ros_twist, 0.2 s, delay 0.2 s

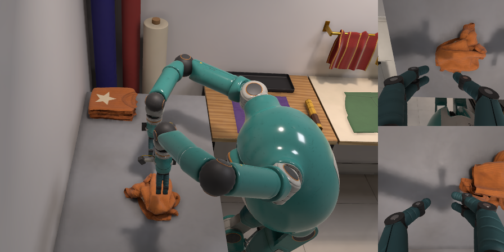R 469 -135 105, 1 1 -100, -8 100 1, 39, tips 0 -29 145, 12 28 146, -12 28 146. L 435 116 181, 0 0 -100, 0 -100 0, 46, tips 0 32 146, 12 -31 146, -12 -31 146. Base. Camera 484 1099 1290, -9 -76 -65, -100 5 9

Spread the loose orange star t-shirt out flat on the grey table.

right_twist: {linear: {x: -0.016, y: 0.022, z: -0.020}, angular: {x: 0.05, y: -0.06, z: 0.61}}
right_gripper: {position: 0.039}
right_thumb: {thumb_x: 0.000, thumb_y: -0.015, thumb_z: 0.006}
right_index: {index_x: 0.000, index_y: 0.004, index_z: 0.005}
right_middle: {middle_x: 0.000, middle_y: 0.004, middle_z: 0.005}
left_twist: {linear: {x: 0.000, y: 0.000, z: 0.000}, angular: {x: 0.00, y: 0.00, z: 0.00}}
left_gripper: {position: 0.046}
left_thumb: {thumb_x: 0.000, thumb_y: 0.000, thumb_z: 0.000}
left_index: {index_x: 0.000, index_y: 0.000, index_z: 0.000}
left_middle: {middle_x: 0.000, middle_y: 0.000, middle_z: 0.000}
cmd_vel: {linear: {x: 0.000, y: 0.000}, angular: {z: 0.00}}
